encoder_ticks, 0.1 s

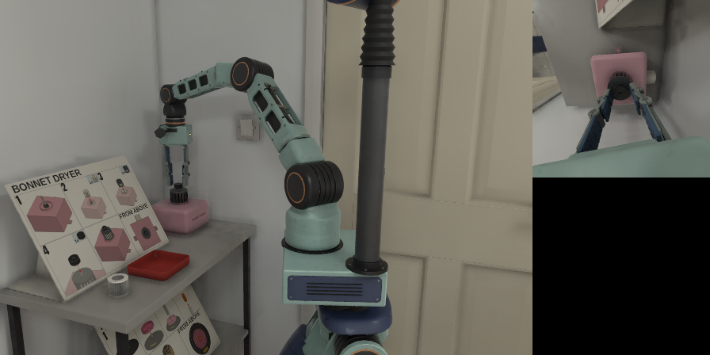R joints 55 42 18 65 -13 74 -120, 460 -433 165, 0 -1 -100, 99 -14 0, 39. Torso joints 344. Base. Camera 87 1095 527, 5 -97 -22, -100 -5 0
2672,2526,2251,2786,1905,2895,680,39,344,0,0,2048

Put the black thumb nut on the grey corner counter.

2637,2519,2185,2788,1952,2888,966,39,344,0,0,2048
